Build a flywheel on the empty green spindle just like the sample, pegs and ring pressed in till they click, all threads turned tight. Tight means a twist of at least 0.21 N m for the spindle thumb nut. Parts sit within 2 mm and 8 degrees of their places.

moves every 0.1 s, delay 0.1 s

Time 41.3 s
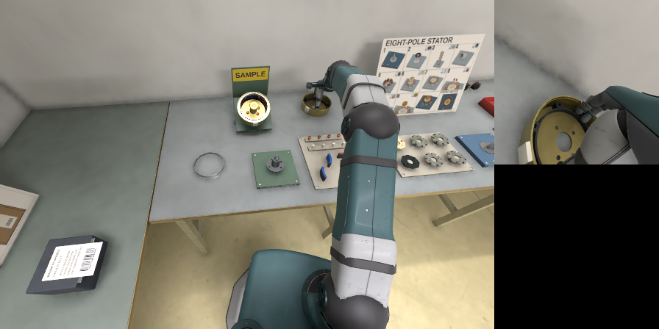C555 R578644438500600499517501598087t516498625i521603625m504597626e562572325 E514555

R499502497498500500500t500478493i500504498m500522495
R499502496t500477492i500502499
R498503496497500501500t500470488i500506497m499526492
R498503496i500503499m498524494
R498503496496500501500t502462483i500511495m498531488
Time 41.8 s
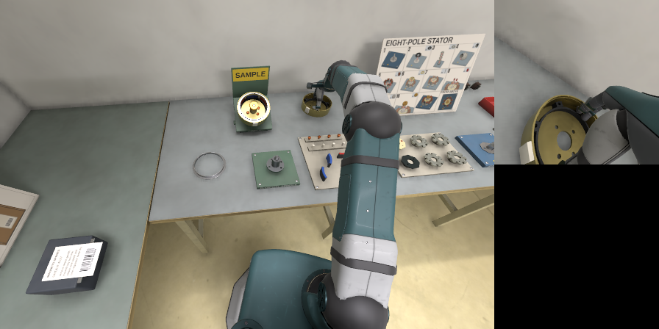C555 R578644437500600498518502598088t513501626i521605624m505601625e562571324 E514555

R498503495t502464485i500501499m498526492
R498504495495500501500t504455477i500513492m498534484
R497505494t505459481i500504497m498527490
R497505495494500501500t507452474i500511492m498536480
R497505495494500501500t508452475i501508496m498533486
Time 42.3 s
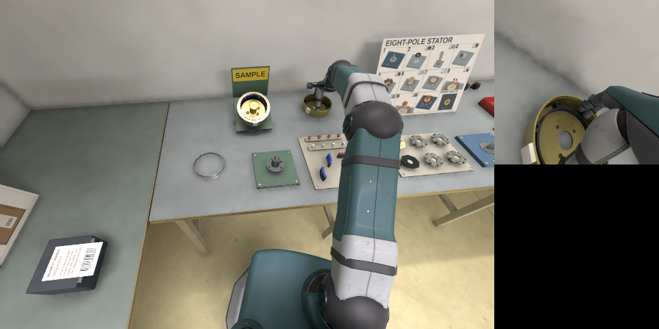C555 R578644436500600497517503598090t512502626i520608622m505606623e562570323 E514555

R498505495493500501500t508449470i501519487m498541474
R498505495493500502500t510449472i501513494m497536482
R497505495493500502500t509445466i501522484m497542472
R497505495493500502500t508445469i501515492m496536482
R497505495493500502500t507441464i501525481m496541473
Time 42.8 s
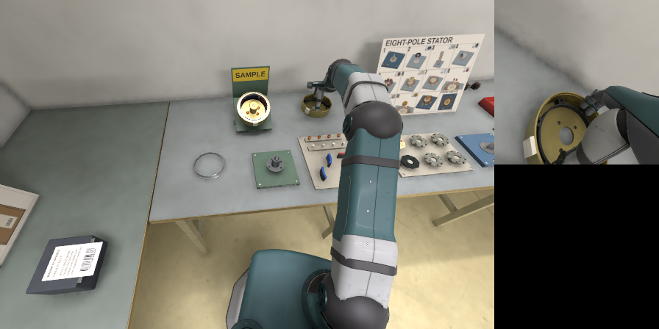C555 R578644434499600492517508598089t517508627i521614616m505612618e562571324 E514555

R497505495493500502500t504441467i501517491m496536481
Rt501438463i501527480m496541471
R497506496494500501500t501435460i501527479m495541470
Rt501434459i501528477
Rt502432458i502528476m494539470
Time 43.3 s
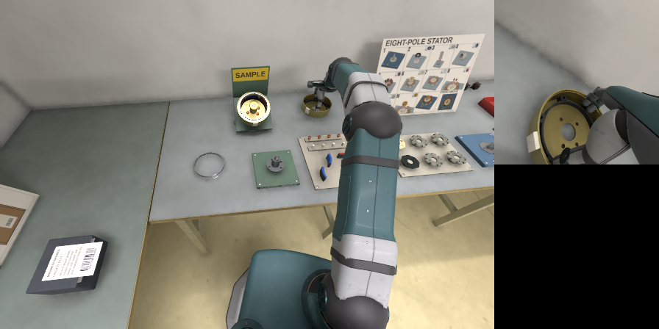C555 R578644432498599489517511598090t516514627i521620612m505618615e562571324 E514555

Rt503431457i502528475m494538470
Rt504430456i502529474
R498504500t505429455i502529474
Ri503529473
Rt505428455i503529473m493535472
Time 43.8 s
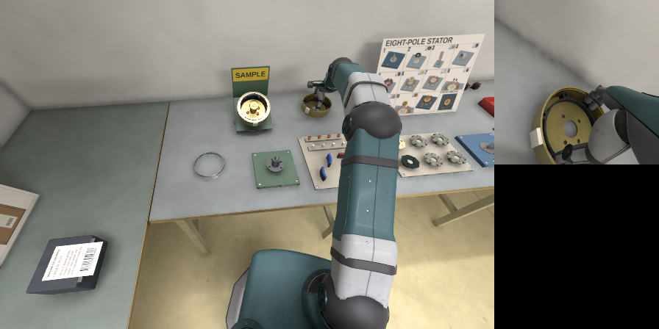C555 R578644432498599488517513598090t517519626i520624610m505622613e562571324 E514555

R498501500t505427454i503528472
R498490500498501501500t506425453
R497478498500501501500t507424454
R495466490502500500500t511425454i505527473m493531474
R492462481503499499500t512425453m492532474
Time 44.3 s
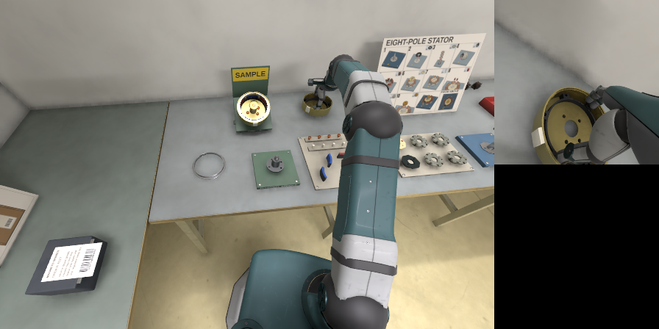C555 R577640430497599487518513598090t516520626i519626609m505625612e561567321 E514555

R488467469t511425453
R483475459501498500500t512425453i506527472
R480480453t513425453i507526472
R479483452500498500500t514425452
R478485453500497500500t513425452m491532473
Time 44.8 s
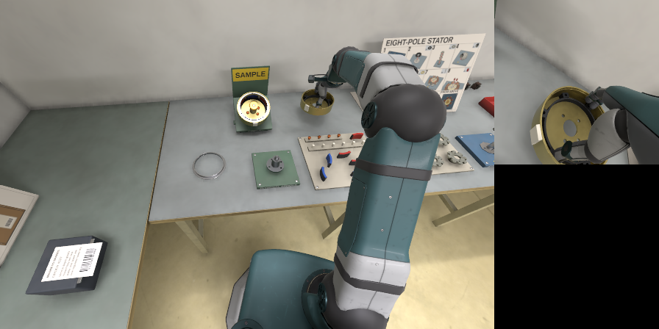C555 R569627412498599490515510598090t522520626i520626610m506624612e556546302 E514555

R477486453500497500500t512425452i507526473
R475487453500496500500m489533473
R474489454500496500500t510425452
R472490455500495500500m488533473
R471490455500495500500t509425452m487533473
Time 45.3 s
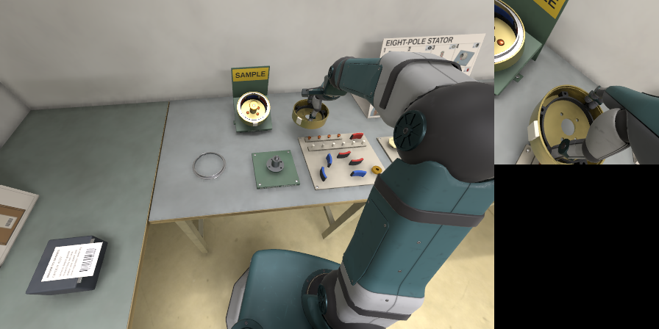C555 R557622387499599490508510599090t526520626i521626610m507623612e551534279 E514555

R470490455500494500500
R469491456500494500500m486533473
R468493457500493500500t508425452i507526473
R466495457499492500500m485533473
R465496458499491500500m484533473
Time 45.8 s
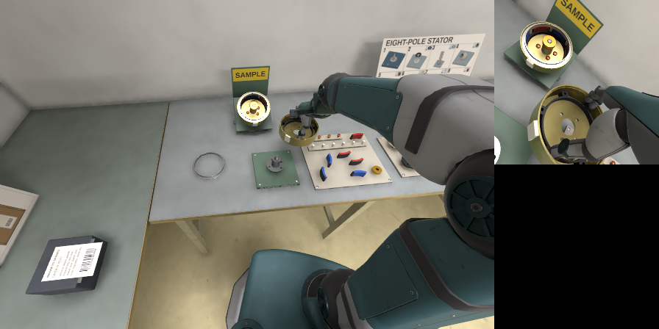C555 R542620364501599490496510599090t526520626i521626610m506623612e549529257 E514555

R465499460500490501500t507425452
R468503465500491501500m483533473
R473508471500492501500
R483512484m482532473
R492513494
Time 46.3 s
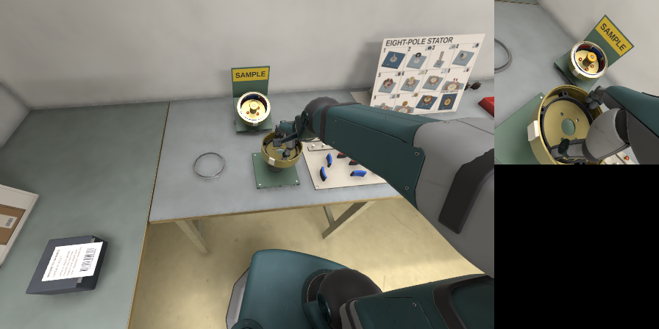C555 R528623346503599490481511598090t526520626i520626610m506623612e550529246 E514555

R496509500i508526473
Rm482532473
Ri509526473
Rt507425453i510526473
hold
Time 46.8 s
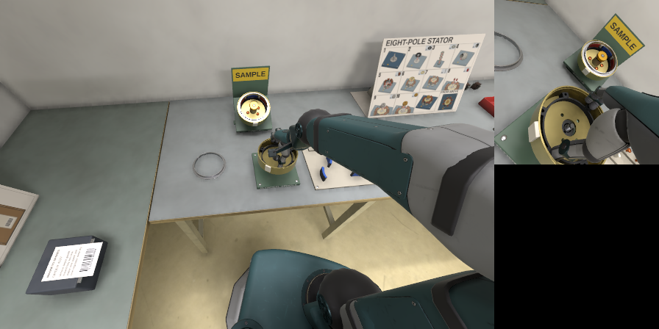C555 R526626345502599489481511598090t524520626i519626610m504623612e550529247 E514555

hold
Ri511527472m482532472
hold
hold
Ri512527472
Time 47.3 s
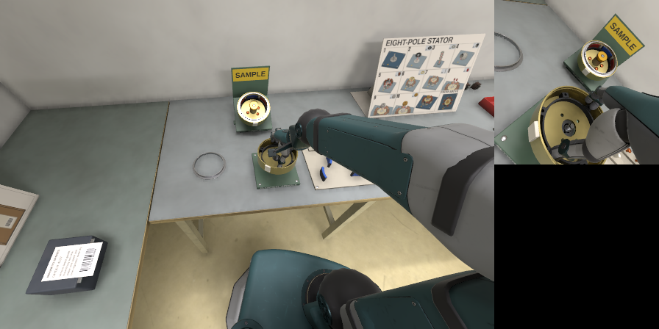C555 R526626345502599489481511598090t525519626i520626610m504622612e550529247 E514555

Rt507425453
R500498500i512527472
R500500500501501501500i512527472
R501502501502503502500i512527472
R501502502502503502500t505425453
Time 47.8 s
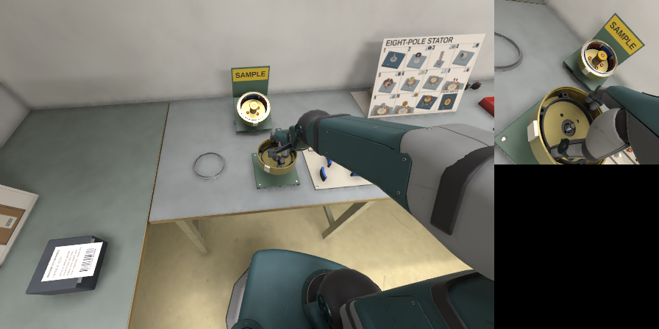C555 R526627346501599490483510598089t526519626i520626610m504622612e550529248 E514555

R500500502501502501500
R499500501i512527472
R499499500t504425453
R499498498
R500498498
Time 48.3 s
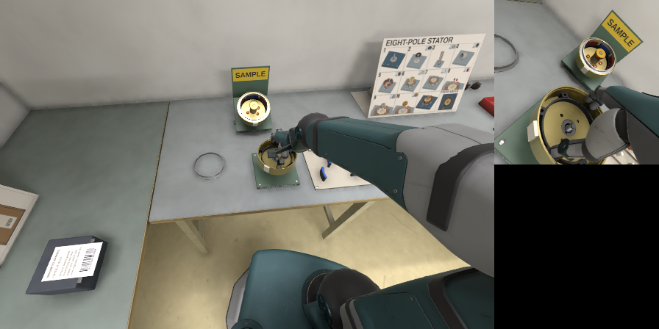C555 R526628346499600490484510598090t526519626i521626610m504622612e550529248 E514555

hold
R501498499t503425453i512527472m483533473
R501498500
hold
R500498501
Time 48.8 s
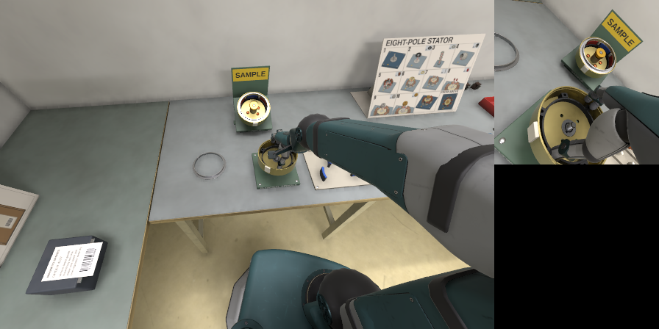C555 R527629346500600490484510598090t525519626i521626610m504622612e550529248 E514555

R499498501
R499499500
R500501499
R500502499t505425453
hold
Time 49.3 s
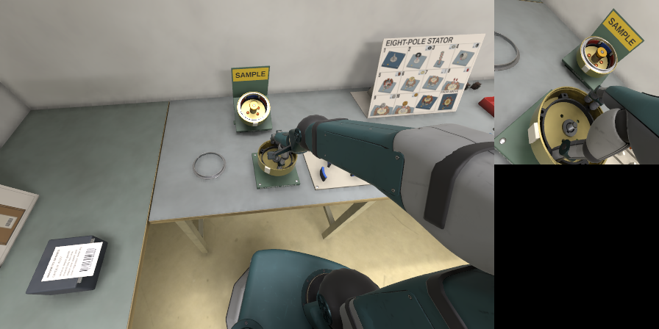C555 R526630346500599490484510598090t524519626i521626610m504622612e550529249 E514555

Rt506425453
hold
Ri511527472
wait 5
Rt505425453
hold
hold
R500504500501501501500
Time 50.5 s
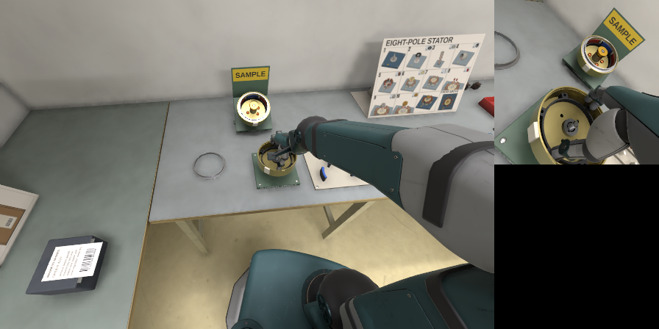C555 R526630346500599490484510598090t525519626i521626610m504622612e550529250 E514555

R500511500501502501500i510527472
R500514499501502501500
R500511500501502501500t505425453
R500505499501501501500
hold
